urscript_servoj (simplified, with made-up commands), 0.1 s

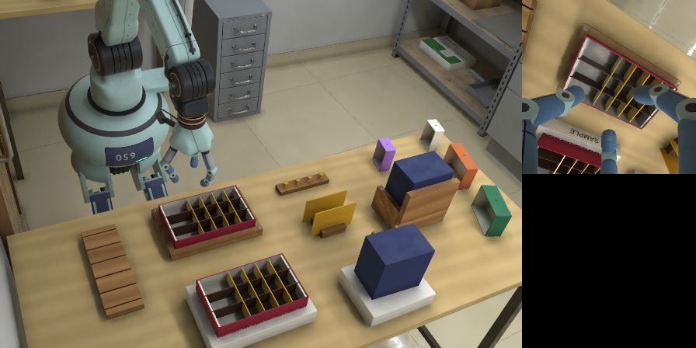R joints -5 8 103 -1 58 -83, 433 37 168, 1 0 -100, 4 100 0, 59, tips 0 -37 146, 32 18 146, -32 19 146. Torso joints 229. Camera 1320 -321 1067, -63 38 -68, 44 89 10
servoj([-0.0857, 0.1450, 1.8024, -0.0173, 1.0144, -1.4423])
rq_move(150)
set_thumb([0.000, -0.037, 0.146])
set_index([0.032, 0.018, 0.146])
set_middle([-0.032, 0.019, 0.146])
set_torso([0.229])

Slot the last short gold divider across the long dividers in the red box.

halt
